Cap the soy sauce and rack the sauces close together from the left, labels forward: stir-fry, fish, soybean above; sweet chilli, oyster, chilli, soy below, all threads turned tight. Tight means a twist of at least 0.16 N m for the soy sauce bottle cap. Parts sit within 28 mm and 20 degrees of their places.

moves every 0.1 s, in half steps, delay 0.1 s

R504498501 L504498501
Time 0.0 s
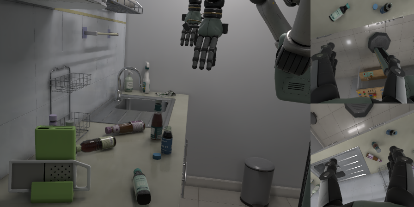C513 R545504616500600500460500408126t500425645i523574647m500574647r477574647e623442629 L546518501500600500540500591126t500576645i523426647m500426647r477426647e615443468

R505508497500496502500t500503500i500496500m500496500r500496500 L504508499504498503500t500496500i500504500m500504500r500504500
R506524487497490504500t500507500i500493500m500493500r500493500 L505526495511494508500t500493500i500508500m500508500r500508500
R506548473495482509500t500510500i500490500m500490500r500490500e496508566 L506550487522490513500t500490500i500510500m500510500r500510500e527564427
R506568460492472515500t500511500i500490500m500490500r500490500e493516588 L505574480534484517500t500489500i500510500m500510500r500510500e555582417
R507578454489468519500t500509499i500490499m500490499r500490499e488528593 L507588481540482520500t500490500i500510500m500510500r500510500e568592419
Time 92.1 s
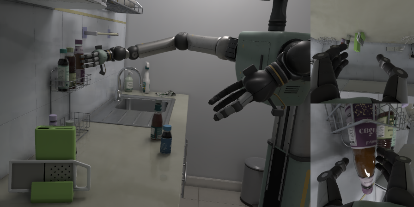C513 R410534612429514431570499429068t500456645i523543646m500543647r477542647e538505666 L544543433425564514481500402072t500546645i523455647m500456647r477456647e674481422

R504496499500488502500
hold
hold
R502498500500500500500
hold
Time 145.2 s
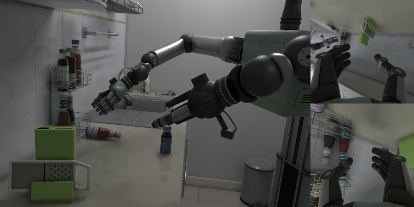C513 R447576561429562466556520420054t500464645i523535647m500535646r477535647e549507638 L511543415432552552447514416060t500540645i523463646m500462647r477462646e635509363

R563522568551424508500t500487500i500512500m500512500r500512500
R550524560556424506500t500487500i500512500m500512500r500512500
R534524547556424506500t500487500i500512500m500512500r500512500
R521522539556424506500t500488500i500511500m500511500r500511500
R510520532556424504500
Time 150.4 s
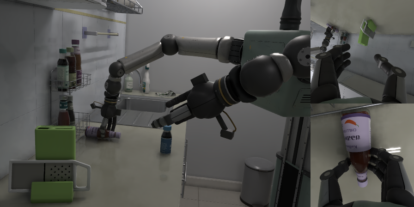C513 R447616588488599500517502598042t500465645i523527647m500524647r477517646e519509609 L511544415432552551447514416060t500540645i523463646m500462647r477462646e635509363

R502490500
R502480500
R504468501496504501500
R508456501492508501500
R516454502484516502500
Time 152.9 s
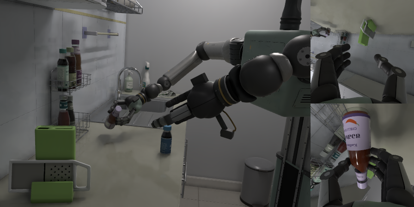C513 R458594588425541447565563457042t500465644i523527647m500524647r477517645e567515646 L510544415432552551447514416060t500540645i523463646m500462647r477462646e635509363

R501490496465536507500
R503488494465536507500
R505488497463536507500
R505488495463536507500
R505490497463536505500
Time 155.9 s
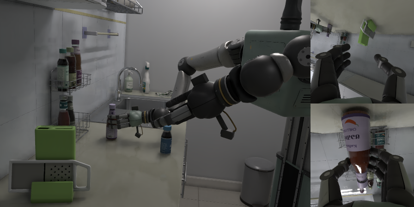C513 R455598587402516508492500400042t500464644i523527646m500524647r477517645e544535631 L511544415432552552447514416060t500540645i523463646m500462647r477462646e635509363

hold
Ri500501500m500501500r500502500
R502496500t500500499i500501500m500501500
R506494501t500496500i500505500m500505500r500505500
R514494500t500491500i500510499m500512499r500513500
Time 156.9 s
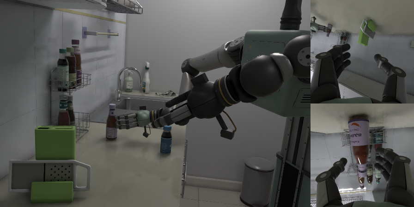C513 R467597587402516508492500400073t500452645i523542647m500542646r477541647e551538634 L511543415432552552447514416060t500540645i523463646m500462647r477462646e635509363

R540498500t500503500e520516505
R522498501t500503500e510510501
hold
Rt500502500
hold
hold
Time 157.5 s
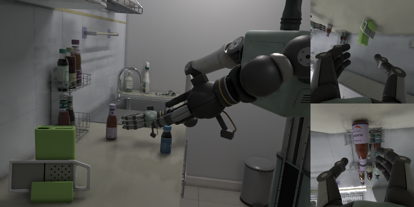C513 R473597587402516508492500400070t500455645i523543647m500543646r477543647e554540635 L511544415432552552447514416060t500540645i523463646m500462647r477462646e635509363

hold
R502500500
hold
R502500500
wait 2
R501490506500492500500t500499500i500502500m500502500r500502500
R498480514500482500500t500495500i500505500m500505500r500505500e534454533
R492468527500468500500t500492500i500509500m500509500r500509500
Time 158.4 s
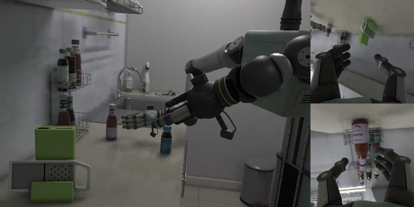C513 R472596588401516502498500400072t500454645i523544647m500544646r477544647e557535639 L510544415432552552447514416060t500540645i523463646m500462647r477462646e635509363

R491462535500456498500t500491500i500508500m500508500r500508500
R488464543501446496500
R483474544501440496500
R479486543501438494500
R478496541503438492500r500501500
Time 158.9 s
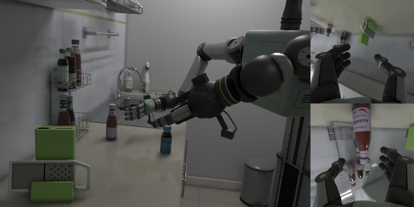C513 R468589597412518456545501411088t500446645i523552647m500552646r477552647e570514647 L511543415432552551447514416060t500540645i523463646m500462647r477462646e635509363

R478498539503440492500
R479498533505440493500
R482496526505444495500
R485498518505450495500
R490498511505462497500
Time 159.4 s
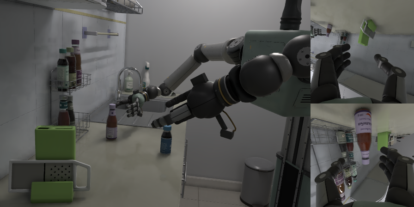C513 R463589605447525419584500445088t500446645i523552647m500552646r477552647e563520645 L510544415432552551447514416060t500540645i523463646m500462647r477462646e635509363

R495498505505476497500
R500498502502488498500
hold
R504498499
hold
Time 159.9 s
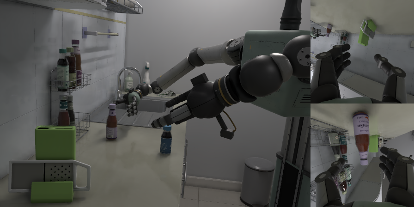C513 R462589606457528414589500455088t500446645i523552647m500552646r477552647e559523643 L511544415432552551447514416060t500540645i523463646m500462647r477462646e635509363

R501498496t500503500i500499500m500498500r500498500
R496500485t500506500i500495500m500494500r500495500
R490502470500498500500t500509500i500492500m500491500r500491500
R481504449500496500500t500511500i500489500m500489500r500489500
R475506436i500489500m500488500r500488500
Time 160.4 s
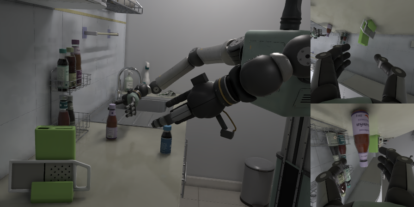C513 R460590599458527413590500456073t500453645i523545647m500544646r477545647e557523642 L511543415432552551447514416060t500540645i523463646m500462647r477462646e635509363

R476506440500498500500t500507500i500488500m500488500r500488500
R483506453t500505500i500488500m500488500r500488500
R492502473502498500500t500506500i500488500m500488500r500488500
R498498488t500508500i500488500m500488500r500488500
R500498498t500511500i500488500m500488500r500488500
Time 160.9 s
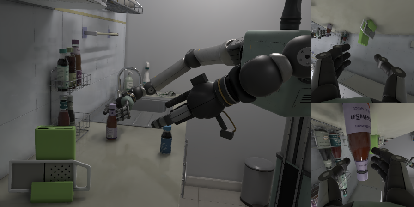C513 R455591589460528413591500458047t500462645i523528647m500527646r477527647e553525640 L510544415432552551447514416060t500540645i523463646m500462647r477462646e635509363

Rt500512500i500488500m500488500r500488500
Rt500512500i500501499m500495500r500495500
Rt500512500i500503499m500495500r500495500
Rt500504499i500493498m500499499r500498499
Rt500512495i500483496m500492497r500493497
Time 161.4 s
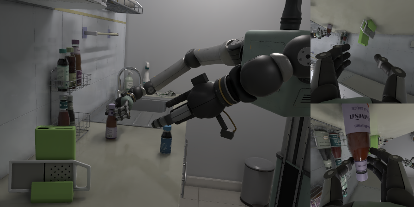C513 R455591589460528413591500458027t500474646i523526647m500518647r477517647e553525639 L510544415432552551447514416060t500540645i523463646m500462647r477462646e635509363

Rt500521491i500478494m500486494r500489495
Rt500524490r500489496
Rt500525489i500479493m500486495r500491497
Rt500525490r500493498
R502498500i500478493
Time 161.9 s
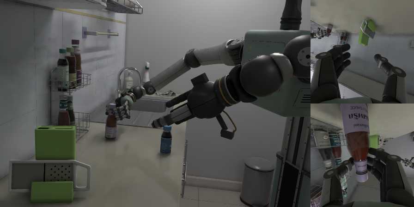C513 R455591589460528413591500458023t500475644i523523647m500516646r477510644e553525639 L511544415432552551447514416060t500540645i523463646m500462647r477462646e635509363

R504488499
R504476499500502502500
R498458500497506508500
R496448501496514512500
R493448503497524520500
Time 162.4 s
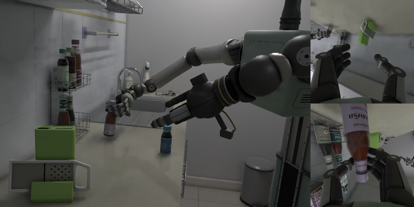C513 R454584589454525415588503453023t500475644i523522647m500515646r477510644e557521642 L510544415432552551447514416060t500540645i523463646m500462647r477462646e635509363

R491452505494534525500
R489456506491538531500
R489458506491540533500
R487460508493542533500
R487460506493542533500
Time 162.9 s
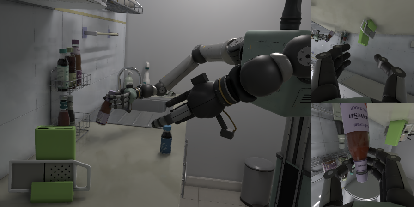C513 R450573591423504436563520425023t500475644i523522647m500515646r477509644e563519645 L510544415432552551447514416060t500540645i523463646m500462647r477462646e635509363

R487462504491540531500
R487466504492538527500
R491474505495528521500
R496482501496518516500e476518486
R500490502499510510500e485508492
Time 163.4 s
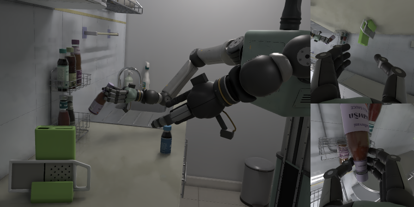C513 R446566593410483461534526410023t500475644i523522647m500516646r477510644e559525642 L510544415432552551447514416060t500540645i523463646m500462647r477462646e635509363

hold
hold
R502494498
hold
hold
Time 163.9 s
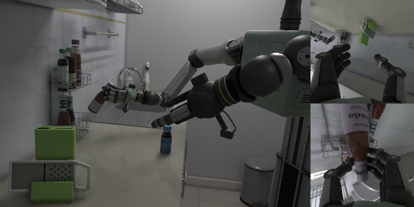C513 R446565594409481462532526409023t500475644i523522647m500516646r477510644e558525642 L511544415432552551447514416060t500540645i523463646m500462647r477462646e635509363

R502496498
R503494496
hold
hold
hold
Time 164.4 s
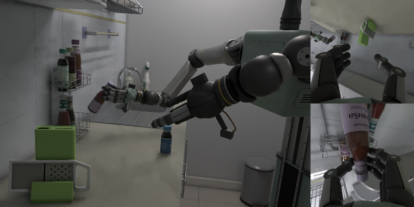C513 R446565593409482462532526409023t500475644i523522647m500516646r477510644e558525642 L510544415432552551447514416060t500540645i523463646m500462647r477462646e635509363

R492498503
R477498503
R459500504
R445502506498500500500t500523491r500493497
R438504507
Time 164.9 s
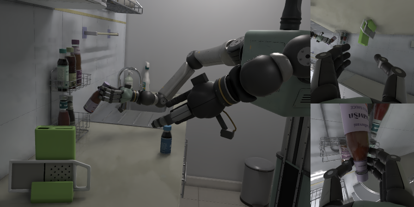C513 R437566594409481462533526409023t500475644i523522647m500516646r477510644e554528639 L511544415432552551447514416060t500540645i523463646m500462647r477462646e635509363

R442510508498500500500
R453518505498500498500
R465528503501502496500
R471534502501502496500
R475536502499500494500
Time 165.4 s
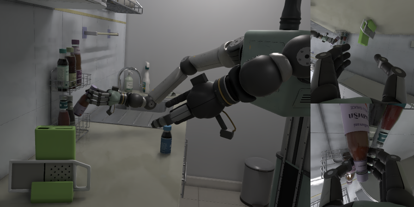C513 R424573596409484463533524409023t500475644i523522647m500515646r477509644e546536632 L510544415432552551447514416060t500540645i523463646m500462647r477462646e635509363

R476536500499500490500
R476532500500502488500
R476524500499502480500
R478516501496500471500
R477506503497500467500
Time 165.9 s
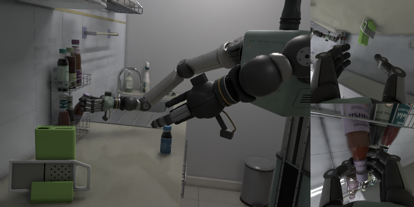C513 R417582596407499463536516408023t500475644i523522647m500515646r477509644e544536630 L510544415432552551447514416060t500540645i523463646m500462647r477462646e635509363

R478504499497500465500e489458506
R476500500497500463500e487460504
R476500500497500463500
R480502501498500469500
R484502502498500475500i500477491
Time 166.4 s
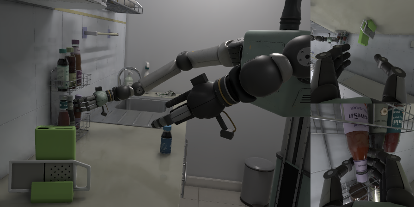C513 R410584596411527463539501408023t500475644i523522647m500515646r477509644e541527631 L510544415432552551447514416060t500540645i523463646m500462647r477462646e635509363

R492506501498500484500
R498506500
R502508498
R504504499
R504500499
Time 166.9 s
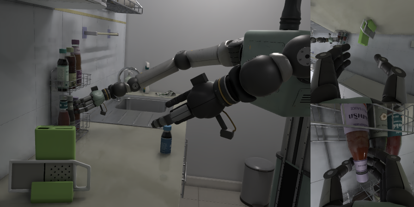C513 R408587597413533462539497408023t500475644i523522647m500515646r477509644e539527630 L511544415432552551447514416060t500540645i523463646m500462647r477462646e635509363

R504500499500500498500
hold
hold
R502500500t500517494i500483494m500490497r500496498
Rt500506498i500494498m500497499r500498499
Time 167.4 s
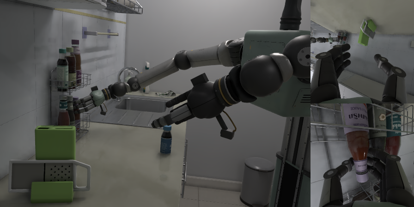C513 R408587596414534462539497408023t500475644i523522647m500515646r477509644e539527629 L511544415432552551447514416060t500540645i523463646m500462647r477462646e635509363

R502498498t500499500i500501500m500501500r500501500
R502496498
Ri500501500m500501500r500501500
R504494501t500500499m500501500r500501500
R508494503t500498500i500502500m500503500r500503500
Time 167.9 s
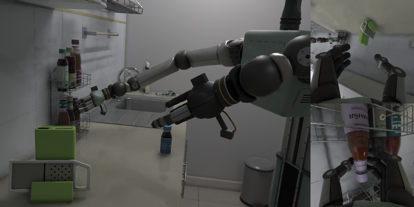C513 R408587596414534462539497408027t500473644i523525647m500517646r477510644e539527630 L510544415432552551447514416060t500540645i523463646m500462647r477462646e635509363

R513494508t500492500i500507499m500509500r500512501
R526492514t500490501i500509499m500513500r500518502
R542490520t500493501i500506500r500518502
R555490524t500497501i500502500
R561492525
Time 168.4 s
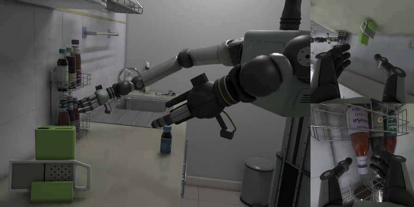C513 R417585600414534462539497408048t500464645i523532647m500530646r477529646e546524635 L511544415432552552447514416060t500540645i523463646m500462647r477462646e635509363

R551494522t500502500
R536494513
R517496507t500502500
R506498501
hold
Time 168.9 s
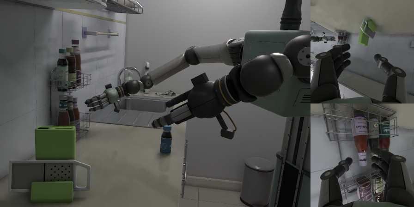C513 R424584604414534462539497408047t500466645i523532647m500531646r477531646e553521640 L511544415432552551447514416060t500540645i523463646m500462647r477462646e635509363

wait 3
R504498501
hold
hold
R502498500
hold
hold
R521498497500498500500t500497500i500503500m500504501r500504500
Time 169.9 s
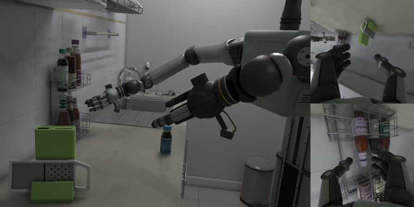C513 R425584604414534462539497408047t500467645i523532647m500531646r477531646e553521640 L511544415432552551447514416060t500540645i523463646m500462647r477462646e635509363

R542498490500496500500t500493500i500507500m500508501r500508500
R571498484502494502500t500490500i500510500m500511500r500511500
R594498477502492502500t500488500i500512500m500512500r500512500
R613500472502490502500t500487500i500512500m500512500r500512500
R620500467502486502500t500487500i500512500m500512500r500512500
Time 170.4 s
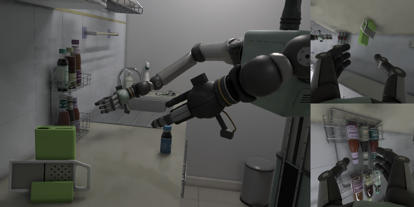C513 R445585599416534458544499410072t500455645i523544647m500544647r477545647e565515646 L511544415432552552447514416060t500540645i523463646m500462647r477462646e635509363

R620500467501484504500t500490500i500509500m500509500r500509500
R620502467499482504500
R620502467499482504500e551474511 Le496498499
R622504467499480504500e549476509
R620502465497478506500e542478506
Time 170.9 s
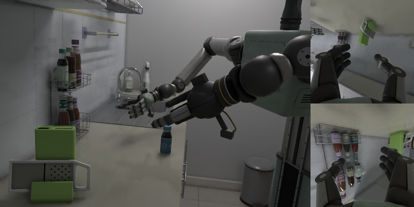C513 R477586590422531445558501418089t500446645i523553647m500553647r477553647e580507650 L511544415432552552447514416060t500540645i523463646m500462647r477462646e635509363

R620506465497478506500
R618504465497482506500
R619508463498484502500
R616512456498486502500
R612514452498490502500
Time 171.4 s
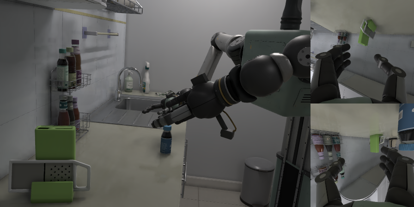C513 R509588579431528433570501428090t500445645i523553647m500553647r477553647e587501650 L511544415432552552447514416060t500540645i523463646m500462647r477462646e635509363

R605518449498494500500
R592518449498494498500
R569516459
R546512472e472520498
R522506487e478508499
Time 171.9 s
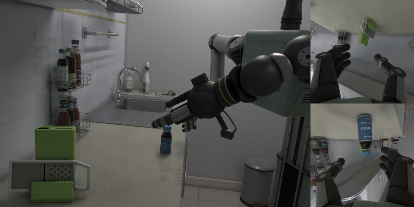C513 R530592567433527431572500431090t500445645i523553647m500553647r477553647e582504650 L511544415432552552447514416060t500540645i523463646m500462647r477462646e635509363

hold
hold
R502498500
hold
R500500498t500503500i500499500m500499500r500498500
R492502489t500507500i500496500m500496500r500495500
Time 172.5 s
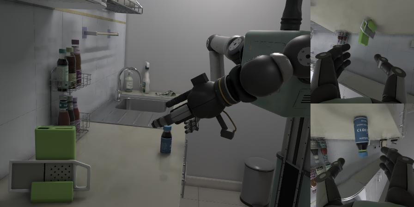C513 R531593567434527430572500431090t500446645i523553647m500553647r477553647e581505650 L511544415432552551447514416060t500540645i523463646m500462647r477462646e635509363

R481506477500502500500t500510500i500493500m500492500r500491500
R467510461t500510500i500490500m500490500r500489500
R457512451500502500500t500508500i500489500m500489500r500489500
R458512453i500489500m500489500r500488500
R469508463500502498500t500504500i500489500m500488500r500488500
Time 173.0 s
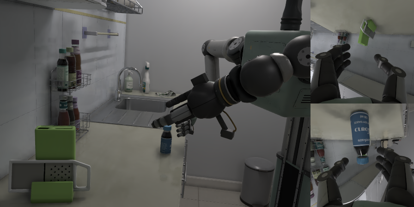C513 R522595557433527431572500430066t500457645i523541647m500540647r477539647e574514648 L510544415432552551447514416060t500540645i523463646m500462647r477462646e635509363

R483504479t500505500i500488500m500488500r500488500
R495500493t500508500i500488500m500488500r500488500
Rt500510500i500488500m500488500r500488500
R502500500t500512500i500488500m500488500r500489500
Rt500512500i500500499m500494500r500495500
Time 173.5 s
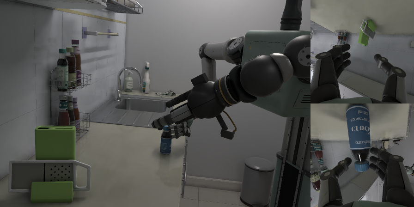C513 R519596554433528432571499430039t500466645i523525647m500523647r477522647e572516648 L511544415432552551447514416060t500540645i523463646m500462647r477462646e635509363

Rt500512500m500494500r500496500
Rt500502499i500495498m500498499r500499499
R502498500t500508497i500488498m500494498r500495498
Rt500515494i500483497m500490496r500491497
Rt500522491i500484496m500489496r500489496
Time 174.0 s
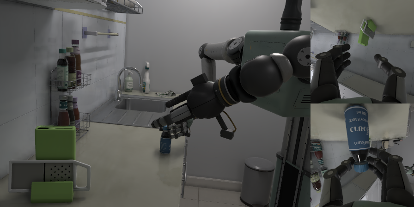C513 R519596554433528432571499430026t500474644i523524647m500517646r477517645e572516648 L511544415432552552447514416060t500540645i523463646m500462647r477462646e635509363

Rt500524490i500483495m500489496r500489496
Rt500522491
Rt500523491i500481494m500487496r500488496
Rt500517495i500484496m500490497r500491498
Rt500515495i500485496m500491497r500493498
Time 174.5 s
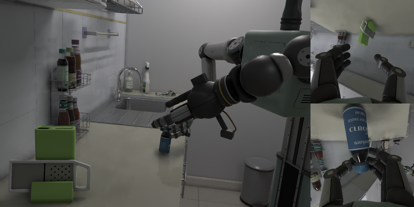C513 R519596554433528432571500430023t500476643i523523647m500516646r477515645e572516648 L511544415432552551447514416060t500540645i523463646m500462647r477462646e635509363

R502500500t500515496m500492497r500493498
hold
hold
R500488502
R497476504
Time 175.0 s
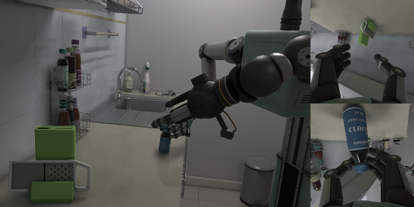C513 R519596554433528432571500430024t500475644i523523647m500516646r477515646e572516648 L511544415432552551447514416060t500540645i523463646m500462647r477462646e635509363

R482462514499502504500t500517494r500492497
R464454527499506508500t500520493i500484495m500490497r500491497
R437458545498510514500t500522491i500483494m500489496r500490496
R414464562497512518500t500523491i500482494m500488496
R400470572499514520500r500490496
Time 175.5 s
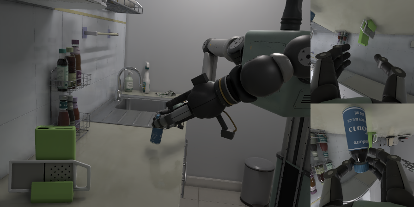C513 R505586563426521436566505425023t500476644i523523647m500516646r477514645e577510649 L511544415432552551447514416060t500540645i523463646m500462647r477462646e635509363

R398472574499516520500t500522492
R398474574499516520500
R399474572499516520500
R399474572499516520500
R398474574499516520500
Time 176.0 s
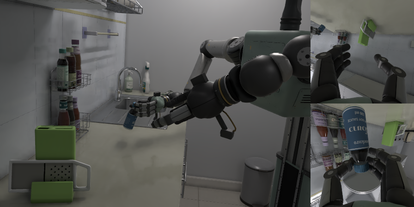C513 R477579583416506447554515417023t500476644i523523647m500516646r477514645e572514648 L511544415432552551447514416060t500540645i523463646m500462647r477462646e635509363

R398472576499518522500
R400474572499518520500
R403476569499516520500
R410476564497514518500e451534477
R432480549498512514500e457526478
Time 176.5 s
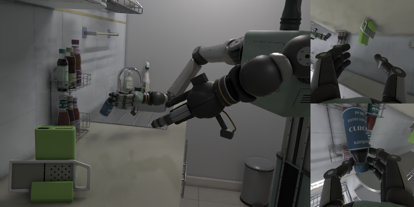C513 R449572603409489459538521410023t500476644i523523647m500516646r477514645e561523643 L510544415432552551447514416060t500540645i523463646m500462647r477462646e635509363

R457484530501508510500t500521493m500489496
R482494514
hold
hold
R504496499500502500500
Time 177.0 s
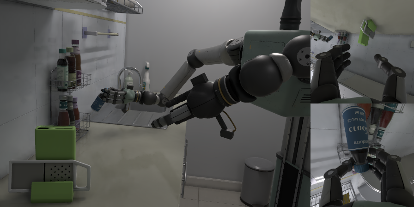C513 R443571607409486462534523409023t500476644i523523647m500516646r477514645e557525641 L511544415432552551447514416060t500540645i523463646m500462647r477462646e635509363

hold
Rt500520493m500490496
hold
R502498500500500502500
R496498501
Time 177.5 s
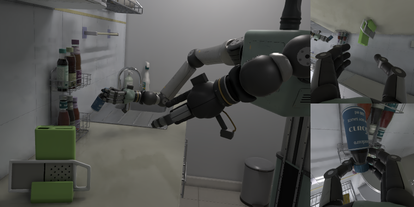C513 R443571608408486463534523409023t500476644i523523647m500516646r477514645e557525641 L510544415432552551447514416060t500540645i523463646m500462647r477462646e635509363

R486498502500498498500
R469496504501494496500
R451496505501492496500
R441500505501492494500
R443506506499494492500
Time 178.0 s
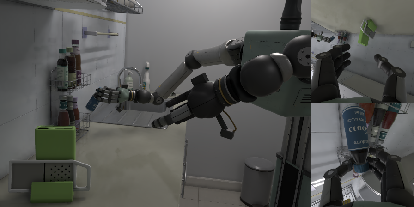C513 R433571609410489458539522411023t500476644i523523647m500516646r477514645e552528638 L511544415432552551447514416060t500540645i523463646m500462647r477462646e635509363

R449514507499496494500
R459524504501498494500
R467530503501500492500
R471530504499500492500
R473530502498500486500
